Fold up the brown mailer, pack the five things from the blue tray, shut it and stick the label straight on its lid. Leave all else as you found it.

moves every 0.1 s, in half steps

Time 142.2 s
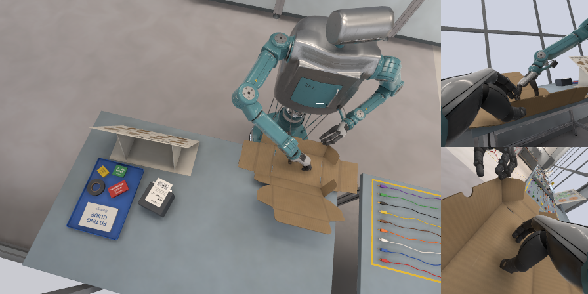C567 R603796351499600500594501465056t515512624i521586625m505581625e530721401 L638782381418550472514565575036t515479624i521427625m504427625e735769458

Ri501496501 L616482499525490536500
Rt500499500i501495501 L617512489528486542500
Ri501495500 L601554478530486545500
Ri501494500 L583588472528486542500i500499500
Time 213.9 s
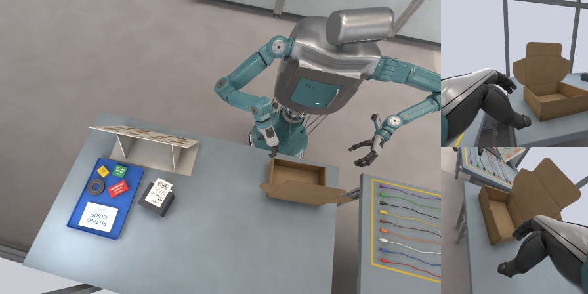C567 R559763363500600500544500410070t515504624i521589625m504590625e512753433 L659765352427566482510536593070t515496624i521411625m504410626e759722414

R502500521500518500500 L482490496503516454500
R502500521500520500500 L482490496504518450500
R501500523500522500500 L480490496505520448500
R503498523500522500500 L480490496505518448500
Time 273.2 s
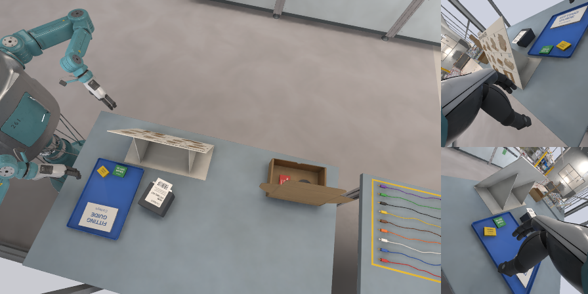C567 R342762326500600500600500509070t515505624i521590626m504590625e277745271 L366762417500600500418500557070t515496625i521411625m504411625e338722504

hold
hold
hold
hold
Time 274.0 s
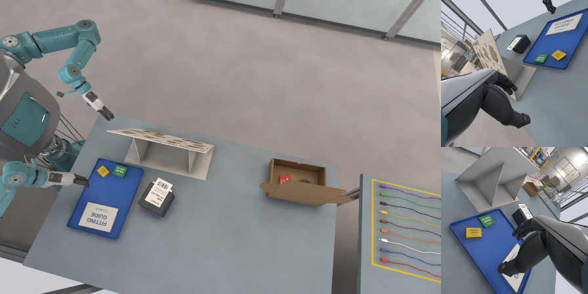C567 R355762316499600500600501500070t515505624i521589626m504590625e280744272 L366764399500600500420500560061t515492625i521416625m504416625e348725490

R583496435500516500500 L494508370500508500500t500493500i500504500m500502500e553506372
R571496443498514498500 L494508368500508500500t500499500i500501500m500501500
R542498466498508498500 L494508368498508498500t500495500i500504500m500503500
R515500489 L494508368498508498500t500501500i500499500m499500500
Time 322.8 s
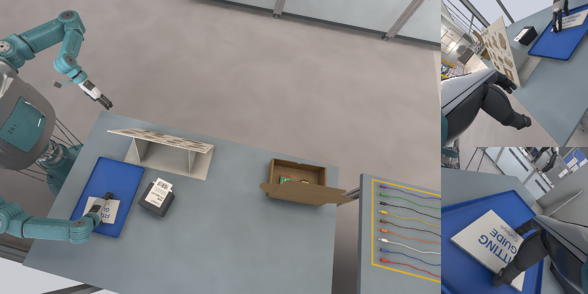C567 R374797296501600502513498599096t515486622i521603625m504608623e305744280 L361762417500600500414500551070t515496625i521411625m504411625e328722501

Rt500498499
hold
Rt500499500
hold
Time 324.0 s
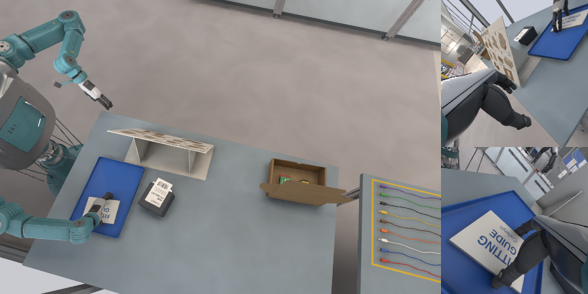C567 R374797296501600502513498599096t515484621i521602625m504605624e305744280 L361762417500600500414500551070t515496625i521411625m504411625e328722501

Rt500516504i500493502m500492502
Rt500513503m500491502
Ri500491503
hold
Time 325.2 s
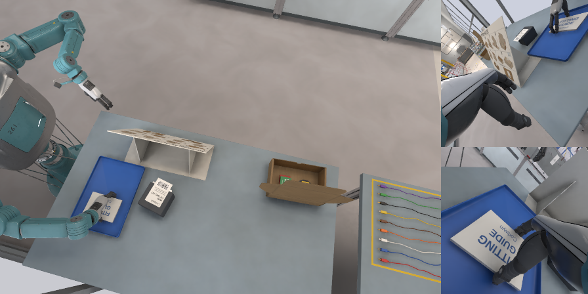C567 R376796299500600500531500595096t516488623i521603625m504602625e302745278 L361762417500600500414500551070t515496625i521411625m504411625e328722501

R508502522500538500500
R506502520500538500500e473506480
R507502518500538500500t499509502i499489503
R505502515500538500500
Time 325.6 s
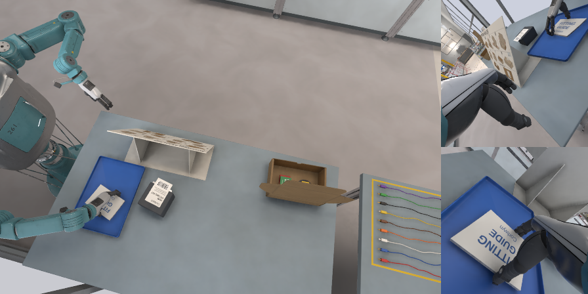C567 R377796303500600500556500583096t516487622i521602625m504602625e296747274 L361762417500600500414500551070t515496625i521411625m504411625e328722501

R503502515502538500500
R503502515500538500500
R503502513500538500500m501496500
R502502513500538500500
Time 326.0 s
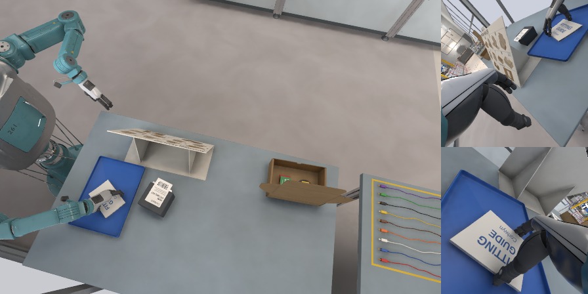C567 R378796306500600500577500564096t516486622i521601626m504601625e292748272 L361762417500600500414500551070t515496625i521411625m504411625e328722501

R500502512500538500500
R500502512500538500500
R502502513500538500500
R502502513500538500500
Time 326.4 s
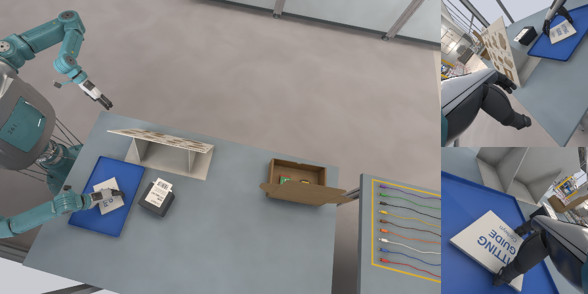C567 R378796308500600500592500540096t515486622i521601626m505601625e290750271 L361762417500600500414500551070t515496625i521411625m504411625e328722501

R500502512500538500500 L502502492498500498500t500499500i500503500m500503500
R498502510500538500500 L503512458494500491500t500493500i500509500m500508500
R498502510500538500500 L507526418489498482500t500489500i500512500m500512500
R498502508500538500500 L509534387486498477500t500490500i500512500m500512500
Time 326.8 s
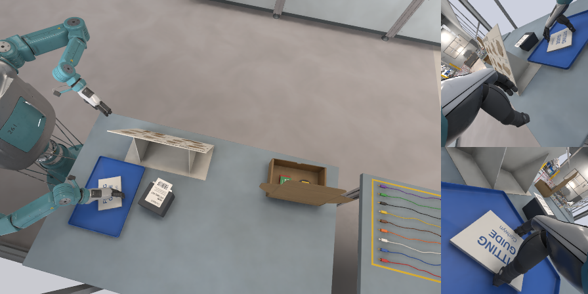C567 R377796310500600500599500517096t515486622i521601626m505601625e289752272 L362765408506600496414508550056t515490625i521419625m504418625e333726495

R497502505500538500500 L510538373485498472500t500490500i500505500m500505500
R495500505500538500500 L509540367484498470500t500492500i500505500m500505500e548568383
R495500503500538500500 L509540365482496470500t500499500m500502500e535566379
R494502501500538500500e510508512 L509540365482496470500t500500499i500502500m500502500e519566377
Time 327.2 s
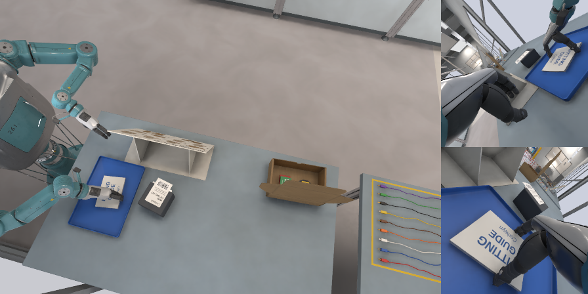C567 R376796311501600500599499485096t515486622i521601626m505601625e290756275 L366774377529594484417533546039t515481625i521427625m504426625e344740471

R494502501500536500500 L508540369482498470500t500498500i500501500e504564380
R494500501500534500500 L506538379484498470500t501492498i500504499m500502499e493554393
R493502503500530500500 L507532397487498475500t500499500i500501500m500501500e488542408
R498502502500518500500 L505518438491500486500t500501500i500499500
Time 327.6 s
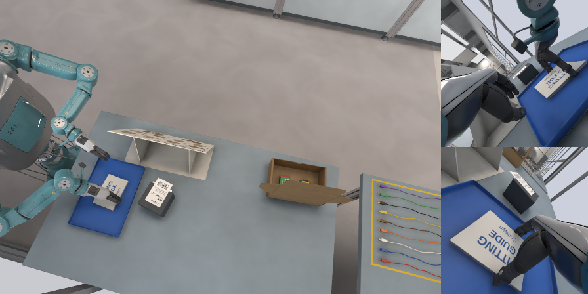C567 R375796312501600500593499463096t515486622i521601626m505601625e292757278 L368781353546586476425552541034t515477624i521429625m504428625e344751448

L502508478t500502501
R500500500t502510502m499496500 L502502500498500498500
hold
L500500500
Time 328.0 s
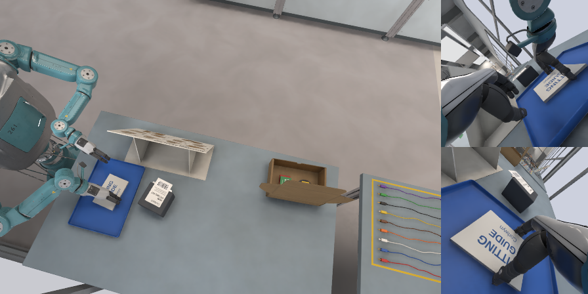C567 R375796312501600500592499462096t517487622i521602626m504602625e293758278 L368781352547585474426553540036t515479625i521428625m504427625e343753446

R502500500500500502500
R502498500502500509500
R504494499507500516500t498509502i499489503 L501502494
R505492497508500520500 L498512469496500491500
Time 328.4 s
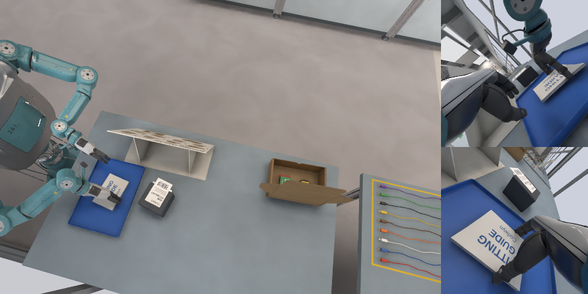C567 R375795312493600503592508462096t517487623i520601626m504601625e295757279 L368781351547584474426554540036t515479625i521428625m504427625e343753446

R507490497508500520500 L494522442490500480500
R504492499508500520500 L488532420485500472500e470534427
R502492498509500518500 L489534412483500472500e463530419
R502494500 L502534429488500479500e468522434
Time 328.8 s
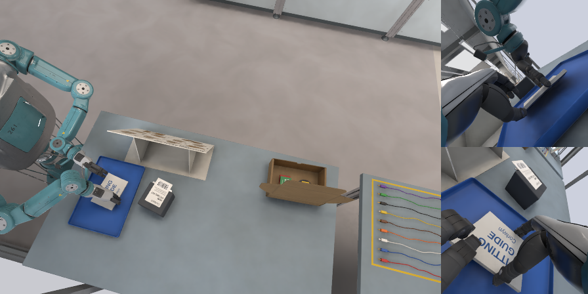C567 R376793311480598508590522463096t516486622i520599626m504600625e300754281 L367788334562571467437570534036t515479625i521427625m504427625e337759431

L519534455492500488500
L534524474e484512478
L536510483e486510489
L522502490e493506494
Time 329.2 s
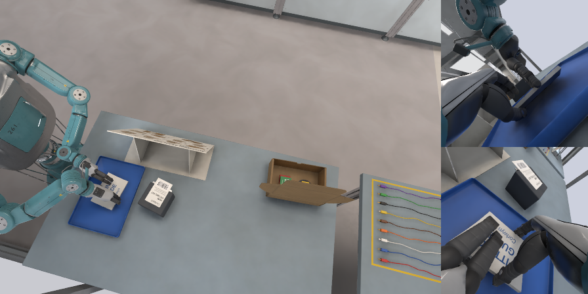C567 R376793312480598509590522463096t515486622i520599626m504600625e300754282 L374791328564568465440573532036t515479625i521427625m504427625e333762425

L509500498e498502500
L502500500
L500500500500500498500
hold
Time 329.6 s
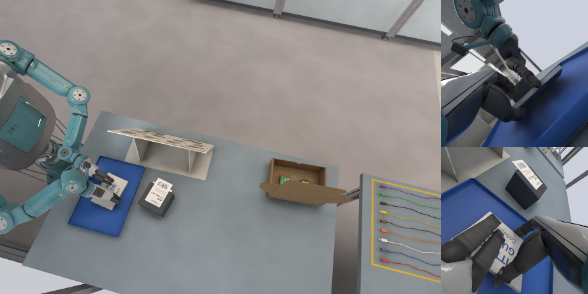C567 R376793312480598509590522463096t515486622i520599626m504600625e300754282 L374792328565568465440573532036t515479625i521427625m504427625e333762425

L500500500
Rt499508502i500495502m501499501 Lt500496500i500502500m500503500
Rt500502500i500498500m500499500 Lt500494500i500504500m500505500
Rt500499500i500501500m500500499 Li500504500m500505500
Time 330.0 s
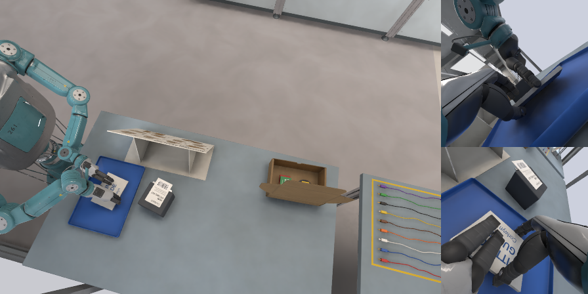C567 R376793312480598509590522463096t516485622i521601626m504601625e300754282 L374792328565568465440573532029t515475625i521430625m504431625e333762425

Rt500499500m500501500 Lt500495500i500504500m500505500
Rt500500501i500501500m500502500 Lt500495500i500504500m500505500
Rt500499500i500501500 Lt500501500i500504500m500505500
Rt500496498i500506497m500507499 Li500504500m500505500
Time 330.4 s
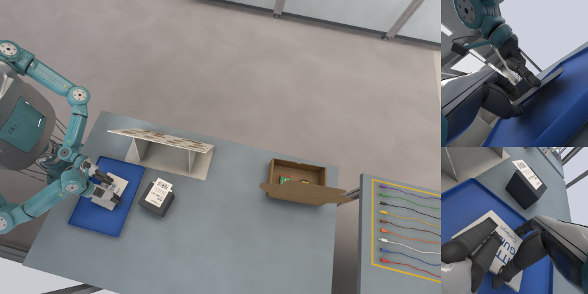C567 R376793312480598509590522463096t515483621i520603625m504603625e300754282 L374792328565568465440573532021t515472625i521435625m504437625e333762425

Rt500497498i500510495m500508498 Li500504500m500505500
Rt500499499i501511495 Li500504500m500505500
Rt500502500i501508496 Li500505500m500505500
Rt500503501i501504498 Li500505500m500505500
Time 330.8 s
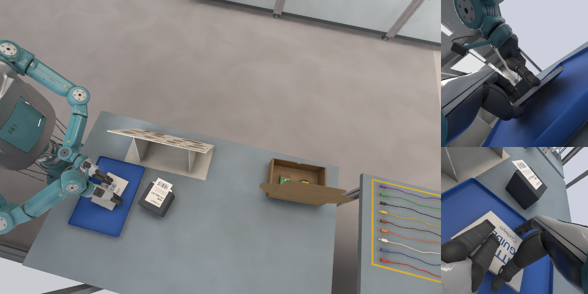C567 R376793312480598509590522463096t515481620i521609623m504610623e300754282 L374792328565568465440573532017t515474625i521440625m504443625e333762425

Ri500502499 Li500505500m500505500
Li500505500m500505500
Li500505500
Li500505500
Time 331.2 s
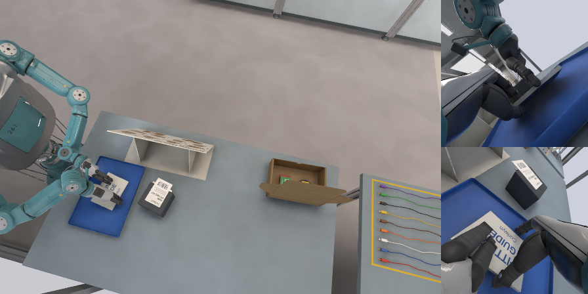C567 R376793312480598509590522463096t515483621i521608623m504610623e300754282 L374792328565568465440573532013t515475625i521446626m504448626e333762425

Lt500491498i500503498m500502498
Lt501479494i500509495m500506496
Lt503471490i499514492m501509495
Lt503474490i499516492m501510495
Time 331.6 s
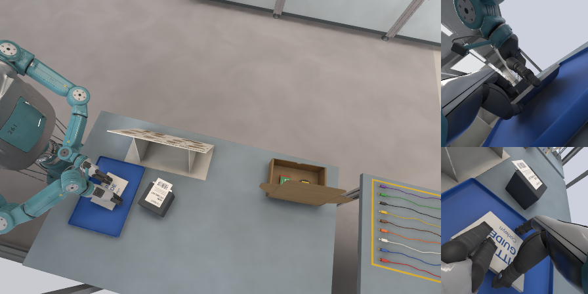C567 R376793312480598509590522463096t516483621i521608623m504610623e300754282 L374791328565568465440574532004t516468623i521449624m504449625e333762425

Lt502475490i498517492m501511495
hold
hold
R500496500 Lt502475490m499511494
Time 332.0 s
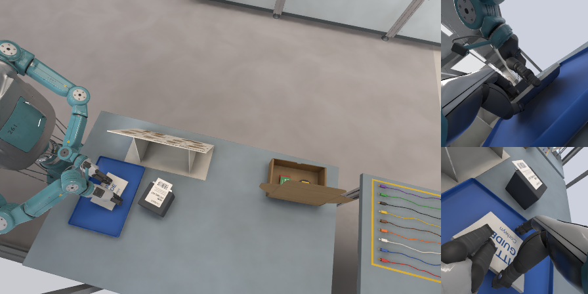C567 R376793312480598509590522463096t516483620i521608623m504610623e300754282 L374791328565568465440574532003t516468623i522450624m506450625e333762425

R496466501497498493500
R489432504493494484500t500503502i500498501m500498502
R469418510494480480500i500497501m501500500
R449422518497464483500t500510503i500493503m500497501
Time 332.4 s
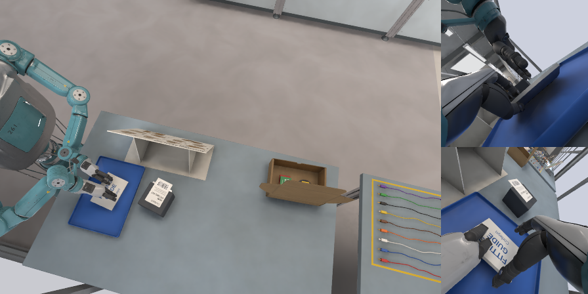C567 R373781313489599504594512468096t515485622i521606624m504610624e298751278 L374791328565568465440574532002t516468624i522450624m502451625e332762425

R438430522498454487500t500503501i500499500m500499500
R434432523498448489500t500508502i500497501m500496501
R436436524498448489500t500498500i500504499m500498502
R443444521500454492500m500499501 L500496500502500502500
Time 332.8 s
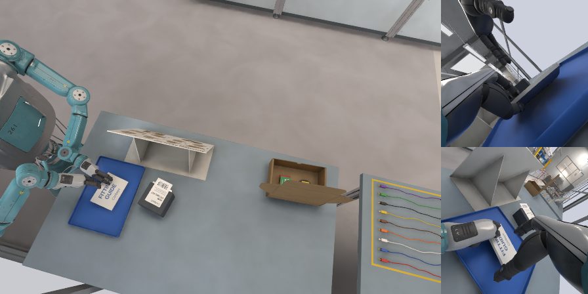C567 R359765318499600499600501507096t516490624i521602625m504607625e289746268 L374791328565568465440574532002t516468624i522450624m502451625e333762425

R463466513501472496500 L500468500505500507500e507494507
L502438500507500514500e517482508
L502418500509500518500e528466504
L499410504509500518500e531456498
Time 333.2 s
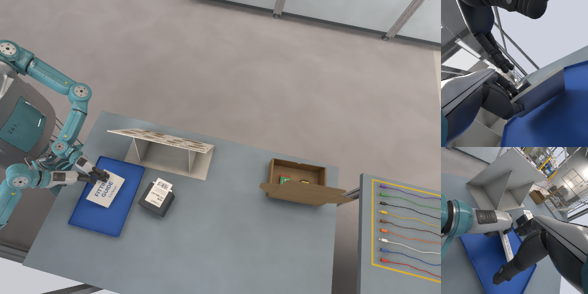C567 R356762319500600500599500515096t516488623i521604625m504607625e286745266 L374781328559574468434567535002t516468623i522450624m502451625e336758426

L496410518511498518500e530456504
L492416537510496520500e528460514
L487434565510494520500e526472532
L481452584508492520500t501475490m503511493e521484547
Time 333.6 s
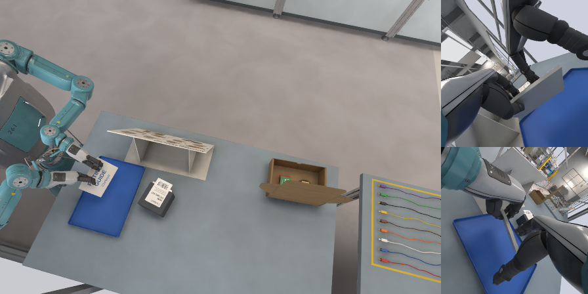C567 R356762319500600500599500515096t516488623i521604625m504607625e286744266 L371763339547585476424553538002t516467623i522450624m502451625e342750429

L480466596509490518500e515492554
L480472600509488518500e513494556
Re499494496 L479474602507488518500e511494555
L479474602507488518500t500475490m500510494e507492555
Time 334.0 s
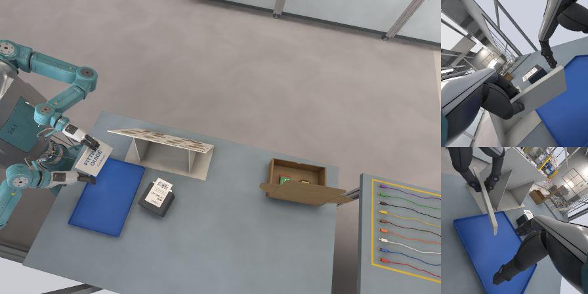C567 R356762319500600500599500515096t516488623i521604625m504607625e286744266 L366757360537591483415540534002t516467623i523450624m505450625e345749441

L479474604509488518500e505492554
L479476602509488516500e504490552
L482478590507488516500t501475490m502512493e501492545
L485482574505490513500e502488539
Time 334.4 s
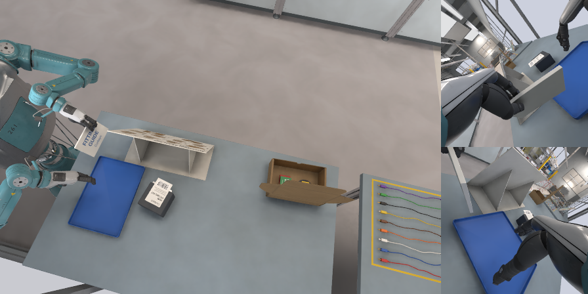C567 R356762319500600500599500515096t516488623i521604625m504607625e286744265 L361752380527596490409529530002t516467623i523450624m502450625e345747452

L491490545504494509500
hold
Li497517491m503512492
L500500498500498500500
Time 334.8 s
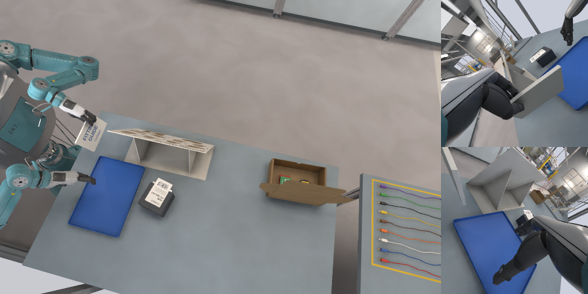C567 R356762319500600500599500515096t516488623i521604625m504607625e286744266 L360751384525597492408526529002t516467623i522450624m503450625e346746456

L500500500
Li499516491m500510494
hold
Li499515492m498509495
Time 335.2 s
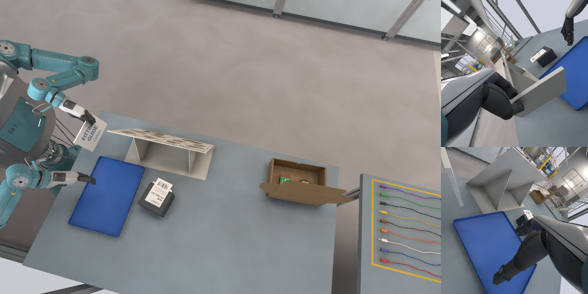C567 R356762319500600500599500515096t516488623i521604625m504607625e286744266 L360751384525597492408526528002t515468623i520451624m508450624e346746455

R502498502 Lm497508496
hold
R500500500 Lt502475490m498511494
hold
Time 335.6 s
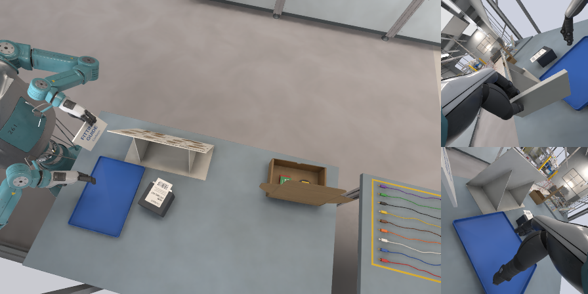C567 R356762319500600500599500515096t516488623i521604625m504607625e287744266 L360751384525597492408526528002t514467623i523451624m505449625e346746455

Lt504475490m500513492
B500501499
B500504497
B499509495
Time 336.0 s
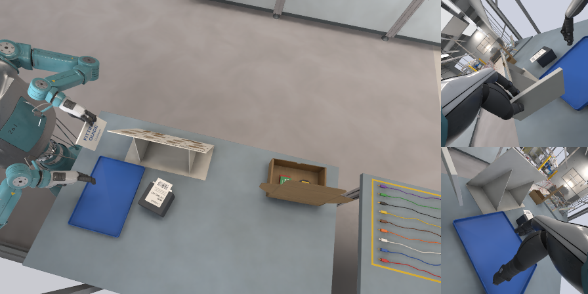C567 R355762319500600500599500515096t516488623i521604625m504607625e286744266 L361751384525597492408526529002t515468623i523451624m502451624e346746456

B499514492
B499519489
Li497515492m503512493 B499523487
B498527484
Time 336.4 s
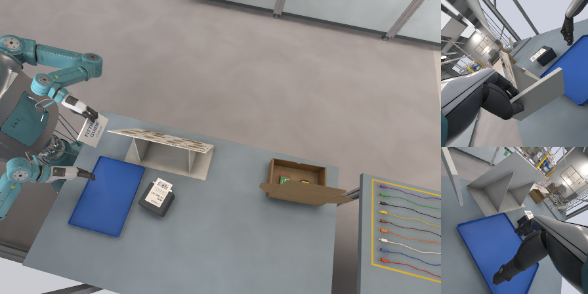C567 R354762323500600500599500512096t516488623i521604625m504607625e283744273 L361751388525597492409526531002t515468623i522450624m503451624e349746460

B498531481
Li500514493m500510495 B498536479
B498540477
L502500502 B498544474
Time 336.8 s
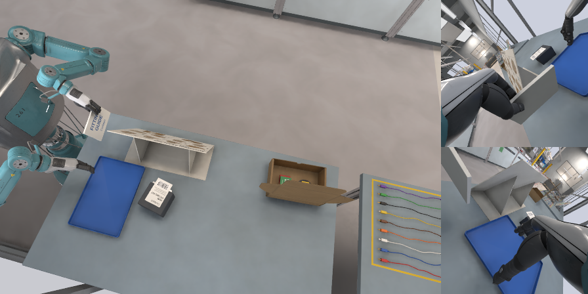C567 R352762334500600500600500504096t516488623i521604625m504607625e278744286 L364751398524597490411526538001t516467623i517450624m503452624e356746469

B498547472
Lt502474490m502509494 B498551470
B498554468
B498557466
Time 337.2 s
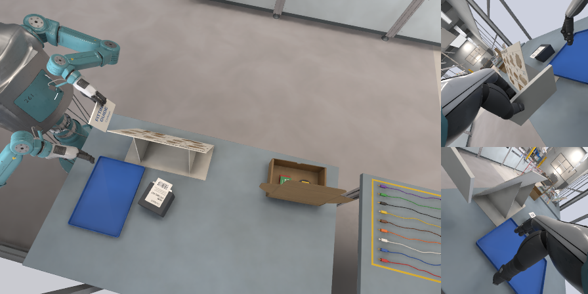C567 R350762347500600500600500495096t516488623i521604625m504607625e272744306 L368751410523597487415526546001t516467623i517449624m503453624e366746481

B498560464
B498563463
B497565462
Lt500475490 B497567460
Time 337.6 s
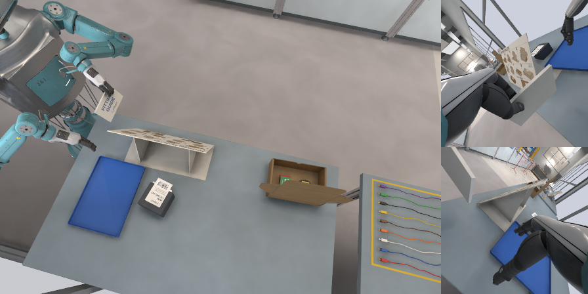C567 R349762364500600500599500483096t516488623i521604625m504607625e267744331 L374751424521597485421526556001t516467623i517449624m502453624e381746495

B498568459
B498570458
B498572458
B498573457
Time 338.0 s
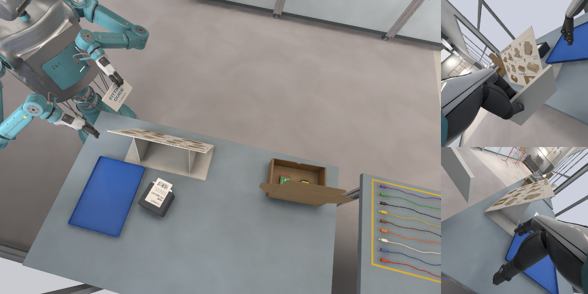C567 R351762382500600500596500471096t516488623i521604625m504607625e265744360 L384751438519597482429526566001t515467623i517449624m502453624e399746507

B498573456
B498573456
Lt499475490 B497573457
B497573457
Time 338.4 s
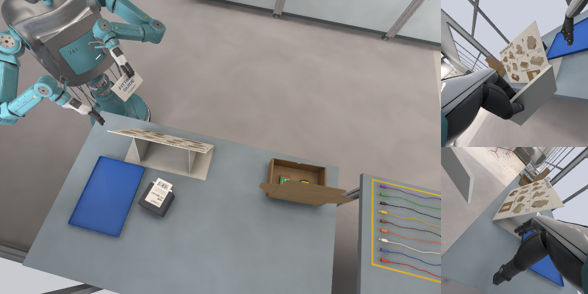C567 R355762400500600500591500458096t516488623i521604625m504607625e267744390 L395751452516597480439526575001t515467623i517449624m502452624e420746518

B498573457
B498572457
B498571458
B498569459
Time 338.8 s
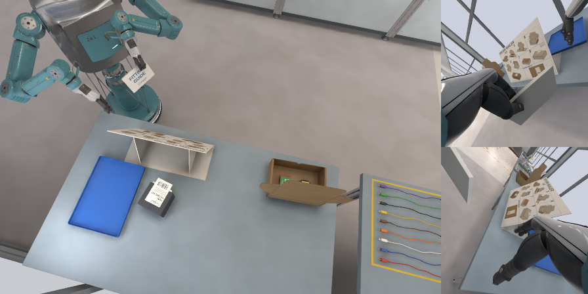C567 R360762415500600500585500448096t516488623i521604625m504607625e273744420 L406751462514597478448526581001t515467623i517449624m502452624e441746526

Lt499475489i503516492 B498567460
B497566461
B497564462
B498561464
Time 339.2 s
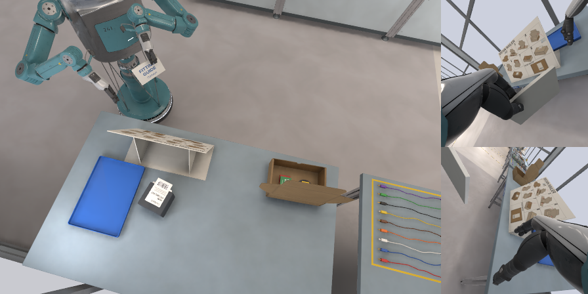C567 R369762433500600500577500437096t516488623i521604625m504607625e282744445 L421751473511597476459526588001t514467623i518449624m502452624e461746531

Lt498475490 B498558466
B498555467
B498552469
B498548471
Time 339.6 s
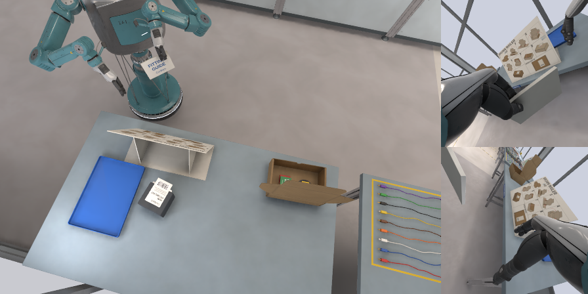C567 R377762444500600500571500429096t516488623i521604625m504607625e292744466 L432751479508597475468526591002t513467623i518449624m502451624e479746532

B498544473
B498541476
B498537478
B498533480
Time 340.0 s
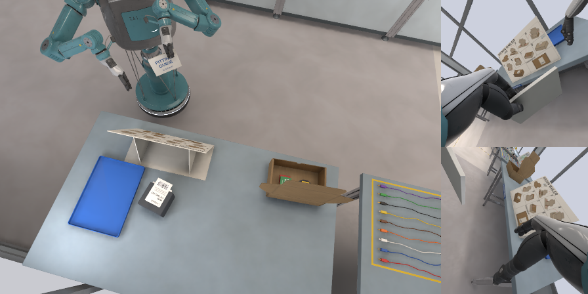C567 R382762451500600500566500425096t516488623i521604625m504607625e300744481 L440751482507597475474526593002t513467623i518449624m502451624e492746533

B498529483
B498524486
B499520488
B499515491
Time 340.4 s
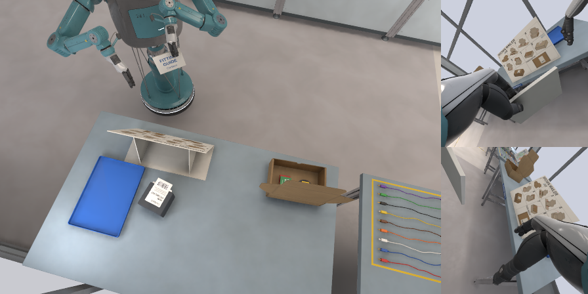C567 R387762456500600500562500422096t516488623i521604625m504607625e306744490 L446751484505597475479526594002t513467623i518449624m502451624e500746532

B499511494
B499506497
hold
hold
